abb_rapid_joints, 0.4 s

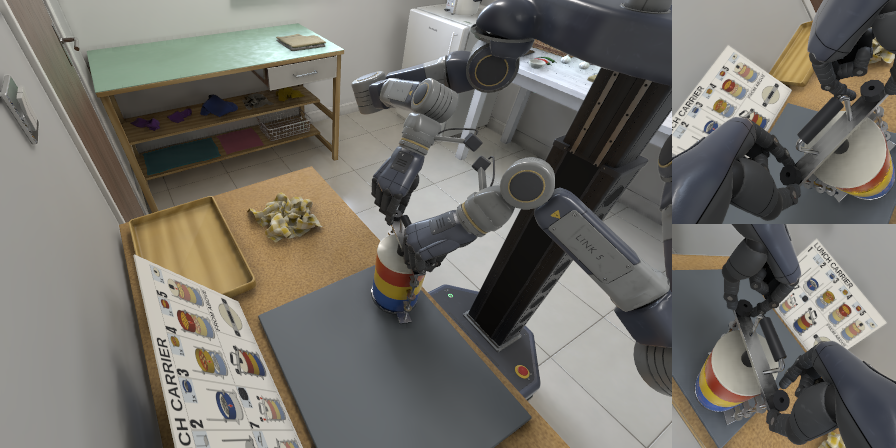R joints 51 66 -86 130 45 -85 49, 388 -101 208, 0 -1 -100, 92 39 -1, 16, tips 15 25 124, 15 69 125, 7 44 74, -10 40 66, -21 40 59. L joints 34 60 -76 116 43 -85 38, 434 33 207, 0 0 -100, -85 53 0, 9, tips 15 -28 124, 20 -59 126, 6 -45 63, -10 -43 56, -22 -42 51. Torso joints 580. Base. Camera 782 318 707, -37 -62 -69, -87 49 2
T_ROB_R: MoveAbsJ [51.1,65.9,-85.8,130.4,44.8,-85.1,49.4], vmax, fine, tool0;
T_ROB_R: g_MoveTo 16.2;
T_ROB_R: Set_thumb [15.0,25.2,124.4];
T_ROB_R: Set_index [15.1,68.7,125.2];
T_ROB_R: Set_middle [6.7,44.1,73.7];
T_ROB_R: Set_ring [-9.5,40.0,65.9];
T_ROB_R: Set_little [-21.4,39.5,59.3];
T_ROB_L: MoveAbsJ [34.2,60.1,-76.4,116.2,43.0,-84.9,37.6], vmax, fine, tool0;
T_ROB_L: g_MoveTo 9.2;
T_ROB_L: Set_thumb [15.1,-27.8,123.9];
T_ROB_L: Set_index [20.5,-59.4,126.2];
T_ROB_L: Set_middle [6.2,-44.7,63.0];
T_ROB_L: Set_ring [-10.2,-42.9,55.5];
T_ROB_L: Set_little [-22.0,-41.7,50.8];
Set_torso [579.6];
Set_base [0.0,0.0,0.0];

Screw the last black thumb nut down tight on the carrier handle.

T_ROB_R: MoveAbsJ [51.1,65.8,-85.9,130.3,44.6,-85.1,49.4], vmax, fine, tool0;
T_ROB_R: g_MoveTo 14.4;
T_ROB_R: Set_thumb [15.0,24.6,124.5];
T_ROB_R: Set_index [15.2,62.8,125.2];
T_ROB_R: Set_middle [6.6,44.1,73.8];
T_ROB_R: Set_ring [-9.5,40.0,65.5];
T_ROB_R: Set_little [-21.1,39.5,58.5];
T_ROB_L: MoveAbsJ [34.3,60.1,-76.4,116.3,43.2,-85.0,37.6], vmax, fine, tool0;
T_ROB_L: g_MoveTo 0.0;
T_ROB_L: Set_thumb [17.1,-48.0,116.9];
T_ROB_L: Set_index [19.5,-36.5,116.1];
T_ROB_L: Set_middle [6.2,-44.8,63.1];
T_ROB_L: Set_ring [-10.5,-42.8,55.6];
T_ROB_L: Set_little [-21.4,-41.3,51.1];
